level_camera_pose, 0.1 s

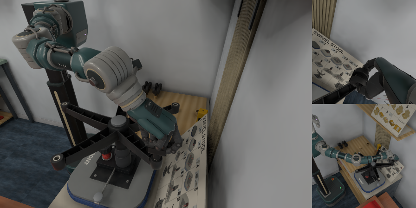R 15 332 299, -1 100 0, 97 1 -26, 40, tips 15 19 124, 24 74 125, 6 74 125, -11 43 56, -22 41 51. Base. Camera 1429, 1 57 82, 100 -2 0
R504583325499600500597501474040t500500500i500500500m500500500r500500500l500500500 B500500500

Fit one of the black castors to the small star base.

R504584325499600500597501474025t504540485i498479494m499481494
